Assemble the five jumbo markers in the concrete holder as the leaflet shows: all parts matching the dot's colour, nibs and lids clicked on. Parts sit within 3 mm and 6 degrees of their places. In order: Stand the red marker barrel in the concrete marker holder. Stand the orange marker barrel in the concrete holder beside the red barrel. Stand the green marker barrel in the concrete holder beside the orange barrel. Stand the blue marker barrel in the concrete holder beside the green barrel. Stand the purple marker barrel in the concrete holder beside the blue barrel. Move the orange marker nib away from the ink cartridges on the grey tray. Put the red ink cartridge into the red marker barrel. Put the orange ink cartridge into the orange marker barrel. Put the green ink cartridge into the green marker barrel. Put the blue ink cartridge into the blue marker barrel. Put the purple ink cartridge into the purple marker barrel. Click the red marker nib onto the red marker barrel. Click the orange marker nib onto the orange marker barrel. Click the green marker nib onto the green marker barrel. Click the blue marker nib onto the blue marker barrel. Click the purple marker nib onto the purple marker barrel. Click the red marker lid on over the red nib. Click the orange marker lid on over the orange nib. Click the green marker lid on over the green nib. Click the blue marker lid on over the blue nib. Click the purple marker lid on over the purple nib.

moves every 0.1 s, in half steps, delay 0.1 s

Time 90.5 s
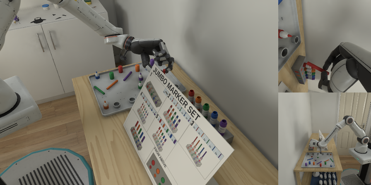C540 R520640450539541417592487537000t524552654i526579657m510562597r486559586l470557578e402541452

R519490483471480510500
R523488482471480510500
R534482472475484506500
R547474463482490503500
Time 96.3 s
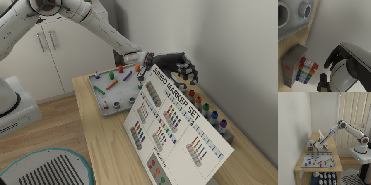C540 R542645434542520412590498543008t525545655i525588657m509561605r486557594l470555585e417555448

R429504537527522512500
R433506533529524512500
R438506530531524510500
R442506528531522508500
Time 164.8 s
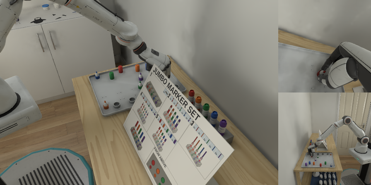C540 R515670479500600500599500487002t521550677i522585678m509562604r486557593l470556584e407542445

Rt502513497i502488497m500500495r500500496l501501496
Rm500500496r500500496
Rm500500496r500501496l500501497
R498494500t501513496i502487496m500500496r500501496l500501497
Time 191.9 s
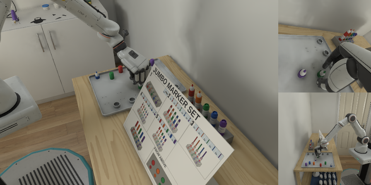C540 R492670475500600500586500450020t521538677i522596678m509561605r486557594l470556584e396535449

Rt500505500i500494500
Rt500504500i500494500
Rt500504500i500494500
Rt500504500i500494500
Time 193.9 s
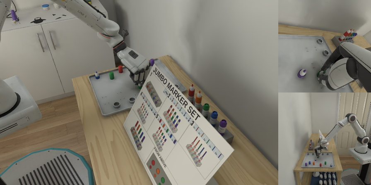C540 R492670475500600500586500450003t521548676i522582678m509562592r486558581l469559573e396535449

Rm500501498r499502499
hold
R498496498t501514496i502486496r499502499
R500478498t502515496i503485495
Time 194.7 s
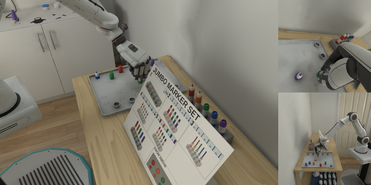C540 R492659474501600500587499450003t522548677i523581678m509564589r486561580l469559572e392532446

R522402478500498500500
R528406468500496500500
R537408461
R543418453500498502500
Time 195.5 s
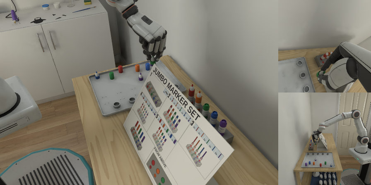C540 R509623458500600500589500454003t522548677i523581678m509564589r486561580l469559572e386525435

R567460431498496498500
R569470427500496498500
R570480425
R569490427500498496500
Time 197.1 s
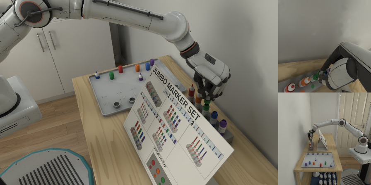C540 R556640411501600499592499461003t522549676i523582678m509564589r486561580l469559572e422554420

R496502502
hold
hold
hold
hold
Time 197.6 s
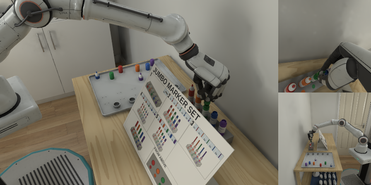C540 R556641411501600499592498461003t522549676i523582678m509564589r486561580l469559572e422554420

Rt503515496
R496496502
hold
hold
hold
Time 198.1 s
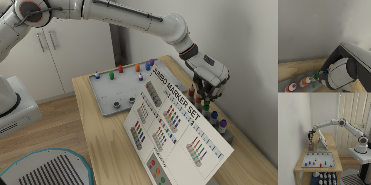C540 R556641411501600499592498461003t523548677i523582678m509564589r486561580l469559572e422554420

R498500500
R498502500
R498502500500500502500
hold
hold
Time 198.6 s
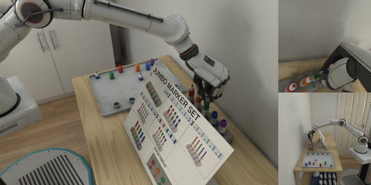C540 R556642411501600499592499461003t523548677i523582678m509564589r486561580l469559572e422555420

hold
R496502500498500498500
R496506498
R498510500
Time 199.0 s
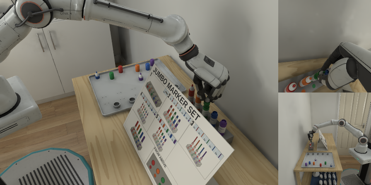C540 R556643411501600499592498461003t523548677i523582678m509564589r486561580l469559572e422555420

R498508500
hold
hold
R498496500
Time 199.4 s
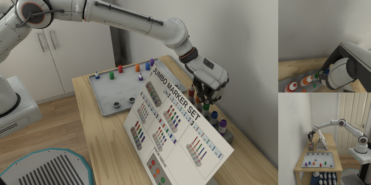C540 R556645411501600498592498461003t523548677i523582678m509564589r486561580l469559572e422555420

hold
R498500500
R496506500
R494516502
R494520502
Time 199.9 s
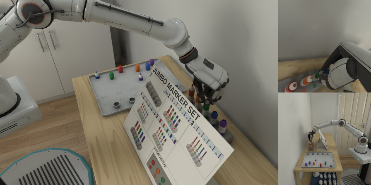C540 R556645411501600498592498461003t523548677i523582678m509564589r486561580l469559572e422555420

R492526501502500502500
R492528501
R494522500
R494514500t500515496i502484495
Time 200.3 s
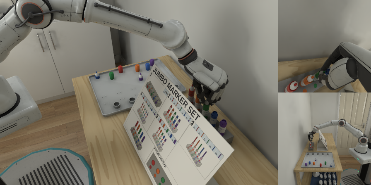C540 R556646411502600499592498462003t523549677i523581678m509564589r486561580l469559572e423555420

R496506500
R496496500
R498488500
R498488500
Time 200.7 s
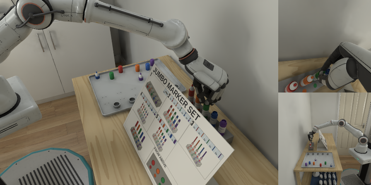C540 R556646411501600499592499461003t522548677i523582679m509564589r486561580l469559572e423555420

hold
hold
hold
R498502502t502519494i502481493
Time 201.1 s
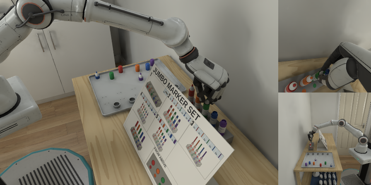C540 R556645411501600499592499461003t521548677i523582679m509564589r486561580l469559572e422555420

R498506502i503481493m500500501r500500501l500500501
R498506500t500506498i501493498r500500501
Rt500499500i501501500m500500499r500500499l501500500
Rt500498500i500502500m500500499r500500499l500500499
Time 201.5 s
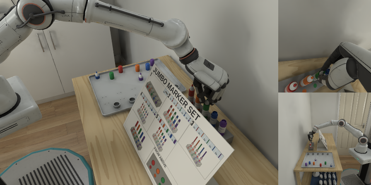C540 R556646411501600499592499461004t521548677i523582679m509564590r486561581l468559573e423556420

Rt500498500i500502500
Rt500498500i499502500
Rt500495500i499507500m500500503r500499502l501499502
Rt500491500i498513499r500496504l502497504
Rm500498510r500498508l501497508
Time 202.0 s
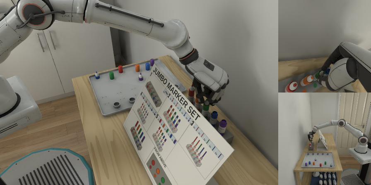C540 R556646411501600499592499461009t521544677i523586679m509564589r486560580l468559572e423556420

Rt500496500i499506500m500499506r500499506l500499506
Rm500497507r500500504l501499504
Ri500499500m499498505r500500503l501500502
Rm499498505r500500503l501500502
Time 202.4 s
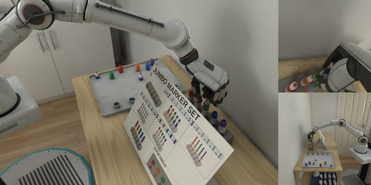C540 R556646411501600499592499461021t521537677i521597678m510562598r486558588l469556580e423556420

Rm500500503r500500503l501500503
Rm500501502r500500503
Rm500501502r500500503l500500502
Rm500501502r500499502
R496494502m500501502l500500501
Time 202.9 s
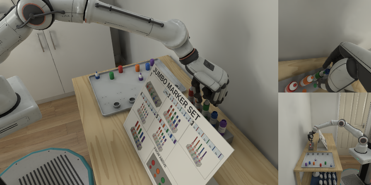C540 R556646411501600499592499461020t521537677i522596678m509560603r486558593l470556584e423556420

R498476502m500502502
R498456506
R488442525498498500500
R474440548500496500500
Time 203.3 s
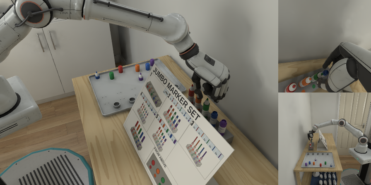C540 R556640412501600499592499462021t521537677i522596678m509562605r486557594l470555584e422554420

R455454569500494500500
R436472580500494502500
R426490583500494502500
R420500584500492502500
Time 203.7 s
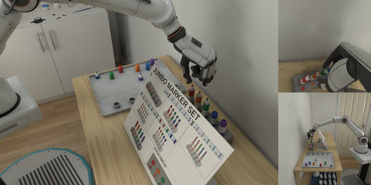C540 R545632427501600499594498465021t521537677i522596678m509562606r486557594l470555584e413544425

R420508580500492502500
R418514580502492502500
R418516576502492502500
R416518574502490502500
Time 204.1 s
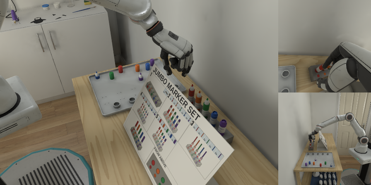C540 R529634444502600499596498471021t521537677i522596678m509562606r486557594l470555584e401534430

R414520574500490504500
R415522570500490504500
R415526570502490502500
R411526568502490502500
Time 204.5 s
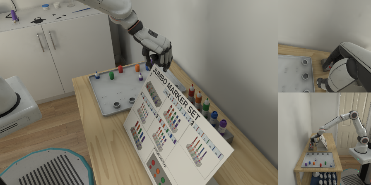C540 R511639460502600499597498478021t521537677i522596678m509562606r486557594l470555584e391528434

R411526568502490504500
R411526566502490504500
R411528562502492502500
R409528560502492502500
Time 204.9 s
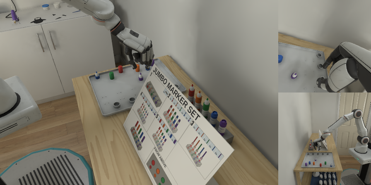C540 R492644475501600499599498485021t521537677i522596678m509562606r486557594l470555584e382524436

R405528559502490504500
R406528555500490504500
R404528553500492502500
R406528549502492502500
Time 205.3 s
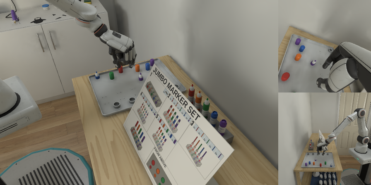C540 R471651488501600499600499491021t521537677i522596678m509562606r486557594l470555584e374521438

R402528547502492504500
R399528543502492504500
R399524535502494502500
R402522527500494502500
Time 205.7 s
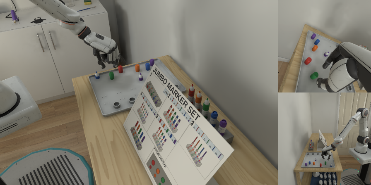C540 R450656498501600500600499497021t521537677i522596678m509562606r486557594l470555584e368520440

R417518516500494504500
R441510508
R470506502
hold
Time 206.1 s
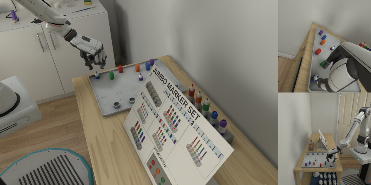C540 R434659501501600499600499499021t521537677i522596678m509562606r486557594l470555584e362519440

R500500498
hold
hold
hold
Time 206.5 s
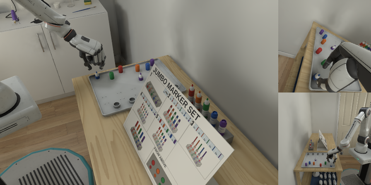C540 R434660502500600500600500500021t521537677i522596678m509562606r486557594l470555584e362519440

R502500498
hold
hold
hold
R498522498
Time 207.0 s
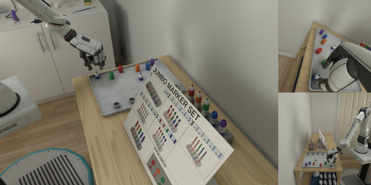C540 R434660501500600500600500500021t521537677i522596678m509562606r486557594l470555584e362519440

R498544496
R498550498
R498538498
R498520498
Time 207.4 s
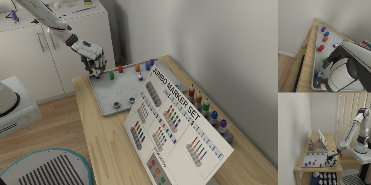C540 R434667501500600499600500499021t521537677i522596678m509562606r486557594l470555584e366521445

hold
hold
Rt500504500i500498500
Rt500506500i500495500
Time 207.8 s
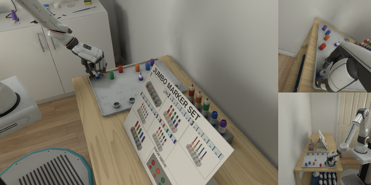C540 R434670501500600500600500500021t521537677i522596678m509562606r486557594l470555584e367522447

Rt500506500
Rt500505500i500495500
Rt500505500i500495500
Rt500505500i500495500
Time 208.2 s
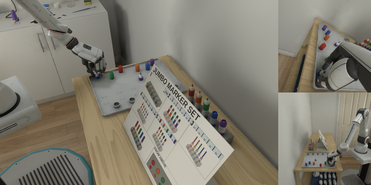C540 R434670501500600500600500500011t521544677i522591678m509562606r486557594l470555584e367522447

Rt500505500i500495500
Rt500505500i501495500
Rt500505500i501495500
Rt500503499i500497499
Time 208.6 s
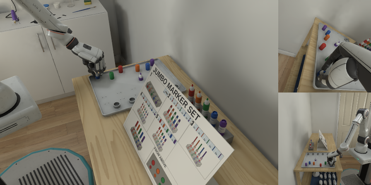C540 R434670501500600500600500500004t521549677i522586679m509562606r486557594l470555584e367522447

Rt501507497i501492497m500500497r500501497l501500498
Rt501512496i502488496m500499495r500500496l501501496
Rt501513496m500499495r500500496
Ri502488496m500500495r500500496l501501496
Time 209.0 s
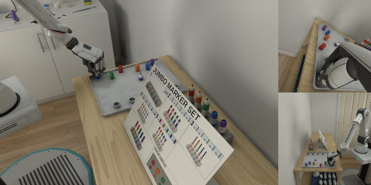C540 R434670501500600500600500499002t522550677i523584678m509562602r486557590l470556581e367522447

Rm500500495r500500496l501501497
Rm500500496r500501496l501501497
Rm500500496r500501496l500501497
R500494498t501514496i502487496m500500496r500501496l500500497
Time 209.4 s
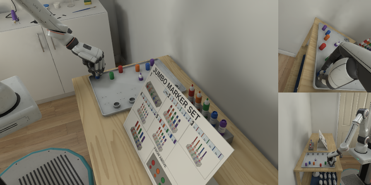C540 R434670501500600500600500499001t522550677i523584678m509562597r486558586l470557577e367522447

R500476498m500500496r499501496l500501497
R502452498t501515495m500500496r499501497l500501497
R506426494500502500500i501486495m500501496r499501497
R511408491500504500500
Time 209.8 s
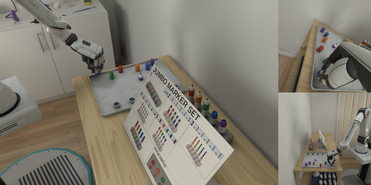C540 R434663501500600500600500499001t522551676i523584678m510562591r486558581l469559574e364520443

R517398485500504500500m500502498r500502499l500501499
R526394480500504500500
R536398473500504500500
R544400467500504502500
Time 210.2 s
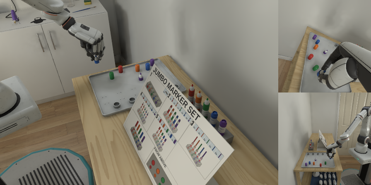C540 R439641498501600501600499496002t522551676i522584678m510564589r486560580l469560572e355516429

R553408460498506502500
R560414452498506500500
R564422446498506500500
R568430445500506500500
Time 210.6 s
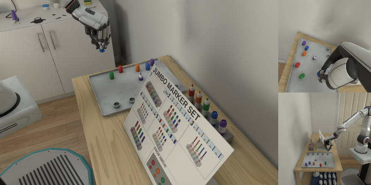C540 R450622488500600500600500492002t522551676i522584678m510564589r486560580l469560572e349516421

R572438441500508498500
R577444437498508498500
R579452436498508498500
R581460436498508498500
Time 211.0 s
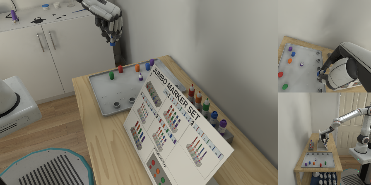C540 R466609476499600501599501487002t522551676i522584678m510564589r486560580l469560572e349516421

R581466434498506498500
R585470432498506498500
R585476430498508498500
R585480430498508498500
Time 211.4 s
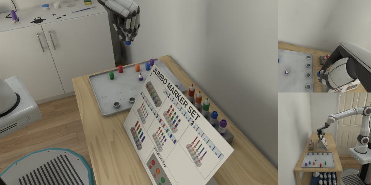C540 R484601461499600501599501483002t522551676i522584678m510564589r486560580l469560572e356516423

R587486428498508496500
R585490430498508496500
R587496428500508496500
R585502430500508496500
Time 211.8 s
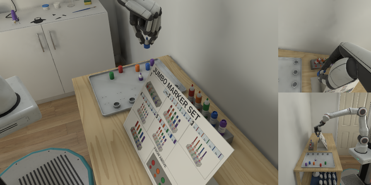C540 R503599446499600500597501477002t522551676i522584678m510564589r486560580l469560572e369518425

R587508428498508498500
R585512430498508498500
R585518430498508496500
R585522430498508496500
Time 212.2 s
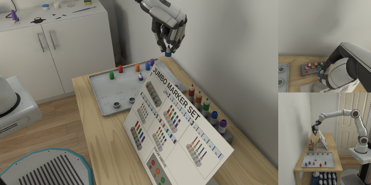C540 R522601431498600500596502472002t522551676i522584678m510564589r486560580l469560572e386524424

R583530432498506496500
R583536434500506496500
R579546438500508496500
R577554439498508496500
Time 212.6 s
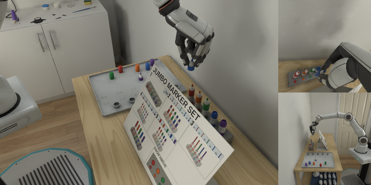C540 R541607416499600501595502468002t522551676i522584678m510564589r486560580l469560572e403534421

R568564445498506496500
R562572448498506496500
R551584458
R540590469500504496500
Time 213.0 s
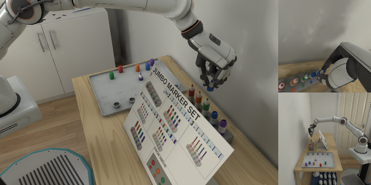C540 R555622404499600500593501464002t522551676i522584678m510564589r486560580l469560572e419550417

R526588480500504496500
R515572491498504496500
R504550500
R500530504
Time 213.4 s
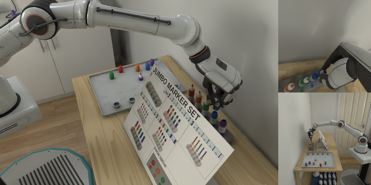C540 R561639400499600500592501462002t522551676i522584678m510564589r486560580l469560572e426561414

R498512502
hold
R498498502
hold
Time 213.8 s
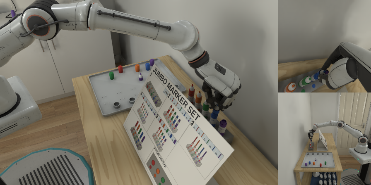C540 R561642400500600500592500462002t522551676i522584678m510564589r486560580l469560572e426562415

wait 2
R496496502
hold
R496496502
hold
